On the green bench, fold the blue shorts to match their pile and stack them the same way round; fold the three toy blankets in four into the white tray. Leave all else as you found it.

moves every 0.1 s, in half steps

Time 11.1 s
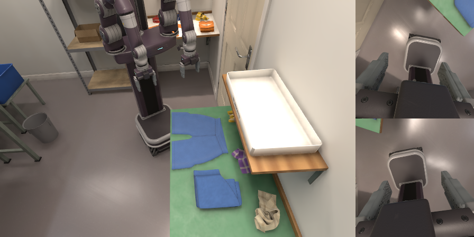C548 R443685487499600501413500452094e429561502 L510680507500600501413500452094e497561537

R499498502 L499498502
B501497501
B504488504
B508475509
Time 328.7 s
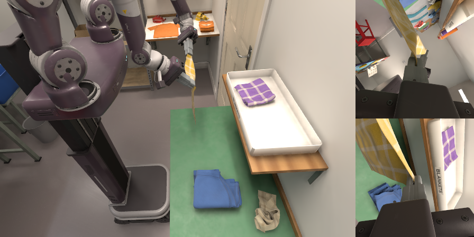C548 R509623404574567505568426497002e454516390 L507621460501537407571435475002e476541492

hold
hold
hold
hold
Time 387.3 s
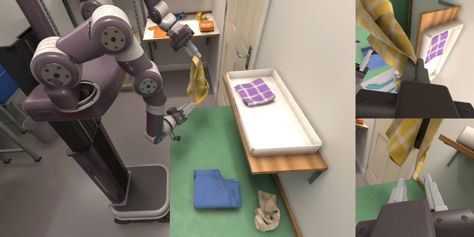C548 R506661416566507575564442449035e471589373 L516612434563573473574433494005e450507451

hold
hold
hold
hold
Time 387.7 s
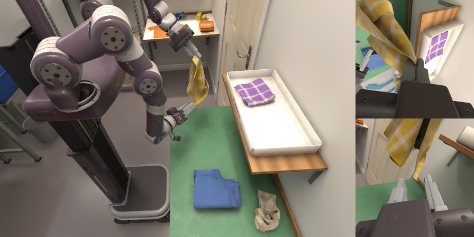C548 R506661416566507575564442449035e471589373 L516612434563573473574433494005e450507451

hold
hold
hold
hold
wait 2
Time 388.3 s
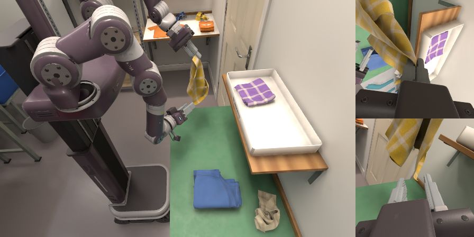C548 R506661416566507575564442449035e471589373 L516612434563573473574433494005e450507451

hold
hold
hold
hold
hold
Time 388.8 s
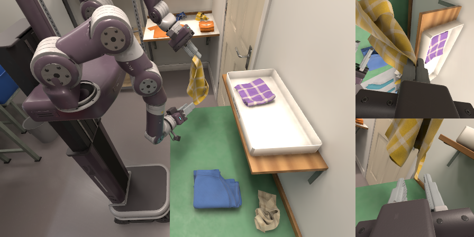C548 R506661416566507575564442449035e471589373 L516612434563573473574433494005e450507451

hold
hold
hold
hold
hold
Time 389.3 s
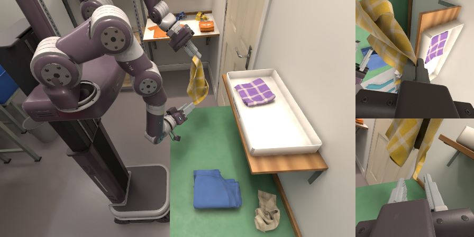C548 R506661416566507575564442449035e471589373 L516612434563573473574433494005e450507451

R513498510
R525496520
R529498526
R526500527
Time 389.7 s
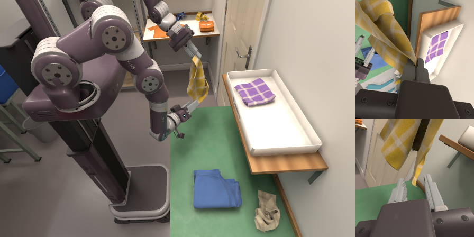C548 R511661420566507575564442449035e472589375 L516612434563573473574433494005e449507451

R520500526
R516500521
R507498511
R503498502
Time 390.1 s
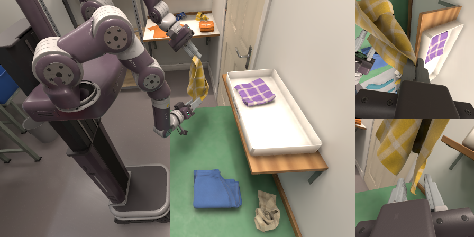C548 R514661424566507575564442449035e472589378 L516612434563573473574433494005e449507451

hold
R498498499500500500489
hold
hold
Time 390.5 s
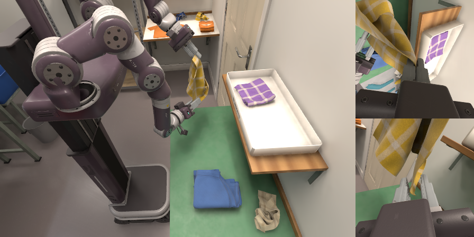C548 R514661424566507575564442449024e472589378 L516612434563573473574433494005e450507451

hold
R497500498500500500489
hold
R498498499
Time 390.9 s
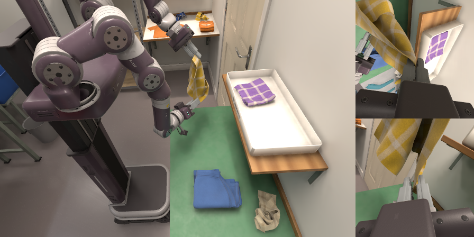C548 R514662424566507575564442449013e472589378 L516612434563573473574433494005e449507451

R498498499500500500488
R497498501
hold
hold
hold
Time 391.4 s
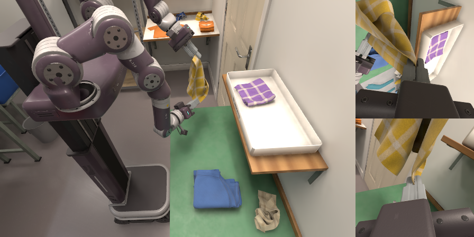C548 R514661424566507575564442449002e472589378 L516612434563573473574433494005e449507451

hold
hold
hold
hold
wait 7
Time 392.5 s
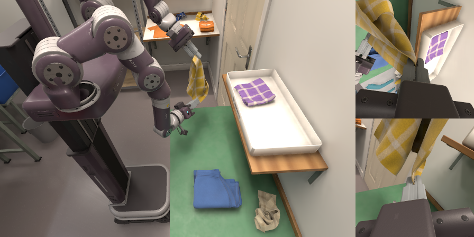C548 R514661424566507575564442449002e472589378 L516612434563573473574433494005e450507451

hold
hold
hold
hold
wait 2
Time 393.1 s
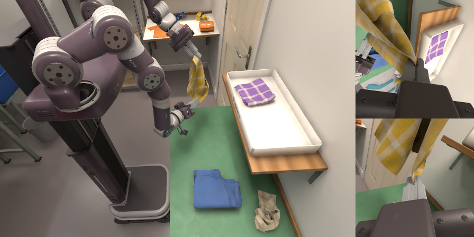C548 R514661424566507575564442449002e472589378 L516612434563573473574433494005e450507451

hold
hold
R500476484496510507500 L495500509502504497500
R499456469494522515500 L491502515504510493500
R498444464492528518500 L489506519507512492500
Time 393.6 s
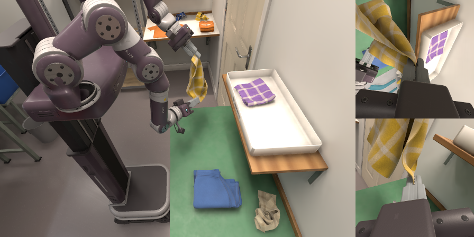C548 R514656420572515568563445445002e472581379 L515613436564572471572431489005e450507452

R497446466492528518500 L489508519507512492500
R497448466492528518500 L491508515508512491500
R500450465492530518500 L490508513508512491500
R502450466492530518500 L489510510507512492500
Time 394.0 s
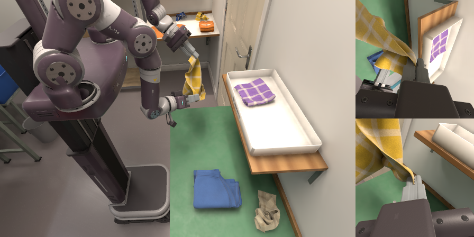C548 R514647413580528553559448438002e469562383 L514615439565569469567428480005e451510455

R501452468492530518500 L489512507505512491500
R499454469493530519500 L489512503506514490500
R499454469496530519500 L490512501508514491500
R500454472501530517500 L489514498509516489500
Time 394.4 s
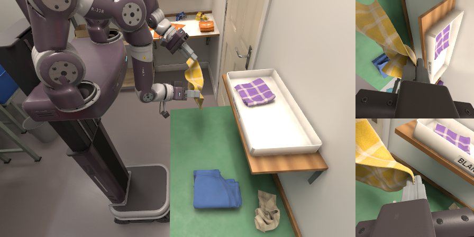C548 R514636406584542533551453428002e465545386 L512618440566566466559425470005e452513457

R500456472504532516500 L489518498510518487510
R500456472506532517500 L490520497508518486507
R502456473506532517500 L490522497508516486509
R501458475506532517500 L489524496508516486500
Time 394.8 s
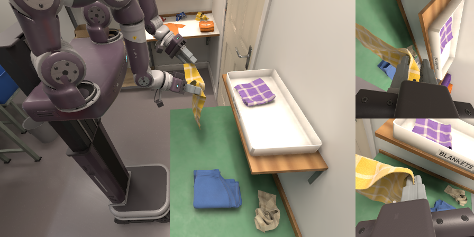C548 R514628401584552516539462416002e459531387 L510622439568562461547422458024e455518459

R501458475506534517500 L489524496511518486512
R500462477506532517500 L488524497511518486500
R499466478505532515500e490448501 L488524497508518486500
R498470480505532515500 L488522497508518486500
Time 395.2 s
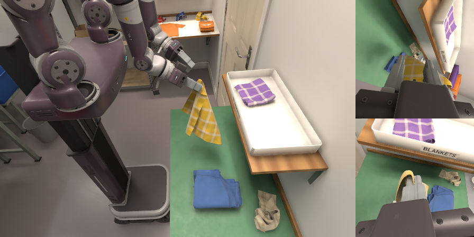C548 R514620396579561499523469408002e455519386 L508627438569558456532421448036e457525461

R499472483507532516500 L489520498509518485500
R498476485509530512500 L487518502511520481500
R496476486511530509500 L485516502512522479500
R496478486512530507500 L485514505515522479500
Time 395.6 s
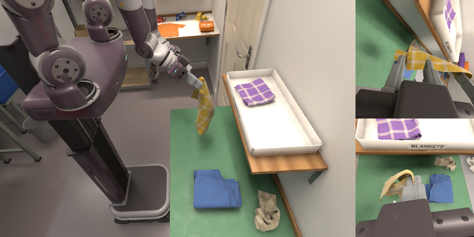C548 R514616394572568488505477403002e454512385 L506632439569552450513423438036e459532466

R496478486512530507500 L483514509515522479500
R496482486510530506500 L485514510513522478500
R497486489510530506500 L486514508513522478500
R496490491509528505500 L486516504514522476500
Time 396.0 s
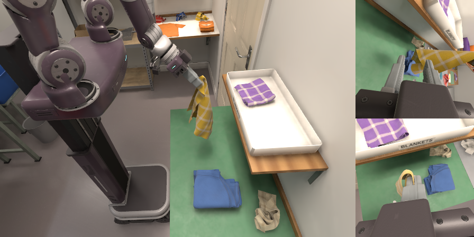C548 R514612391565573478485484402002e454508385 L503635441568546443490429430036e458538471

R498490492509526505500 L486518501513522475500
R497492493508522502500 L485518498511520474500
R497494493505518499500 L486518496511518474500
R498494496504516498500 L486520496511518474500
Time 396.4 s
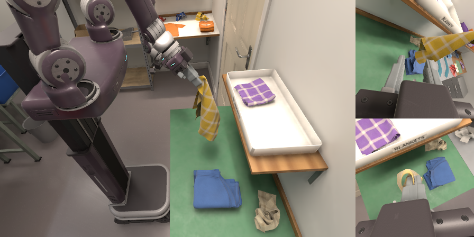C548 R513611390561575473471489405002e454506386 L500639441568537437466439428036e459547476

R498494496505516499500 L486520496509518473500
R499494495504516500500e500498500 L487520495509520473500e541548548
R499494495504516500500 L487522495511520474500e544546547
R500496496505516499500 L487524495511518474500e525548533
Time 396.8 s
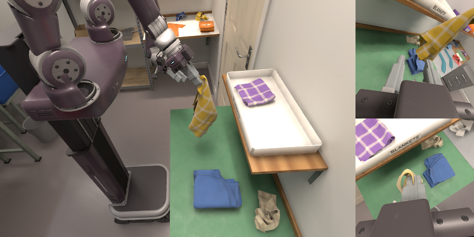C548 R514610390557576468460492409002e454506386 L498643440565529430446453431036e464557484

R498496496505516499500e504498505 L487524495510518471500
R494494494504516498500 L485522491510518471500
R496494495504516498500 L485524491511520474500
R498498496505514499500 L486528492511520474500
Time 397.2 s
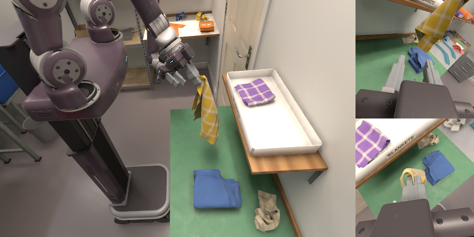C548 R513610390555576464450495413002e455506387 L496649439560521422428470437036e464567487

R498496496504514500500 L488528493511518474500
R497498493504516500500 L487528490511518474500
R496498495505516499500 L487528487511518474500
R498498496505516499500 L487530487510520471500
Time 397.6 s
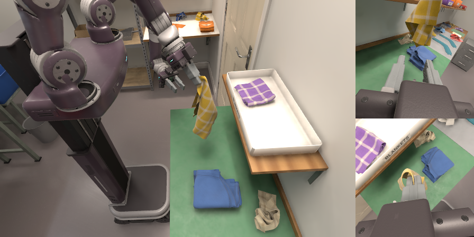C548 R513609389551577462441498419002e456506387 L493655437553516416417490446036e464576487

R498498496505514499500 L487528487509518473500
R498498496503510499500 L492518490507512483500
L496506495
hold
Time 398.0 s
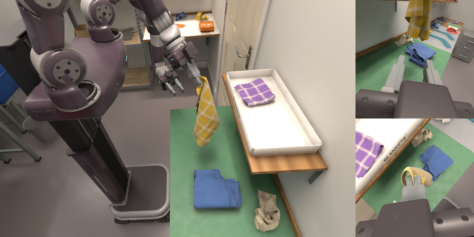C548 R513609389549578460437500423002e456506388 L492658436548514413412501452036e464582486

hold
hold
hold
R498500496 L499498497
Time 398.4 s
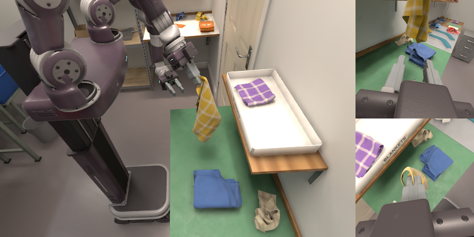C548 R513609389549578460437500423002e456506388 L492658436548514413412501452036e464581486

hold
hold
R498498496
hold
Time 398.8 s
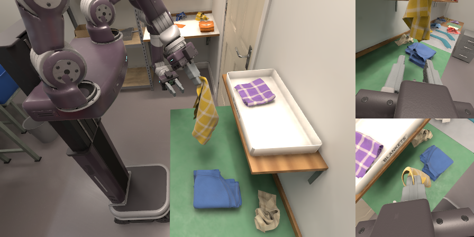C548 R513610389549578460437500423002e456506388 L492658436548514413412501452036e464581486

hold
hold
hold
hold
